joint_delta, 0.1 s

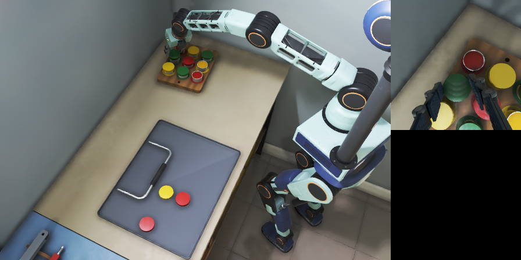R joints -26 67 -13 49 -3 44 38, 774 204 869, 40 -10 -91, -23 -97 0, 52. Torso joints 359. Base. Camera -281 912 2072, 45 -35 -82, -62 -79 0

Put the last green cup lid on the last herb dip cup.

R501511500503500486502497
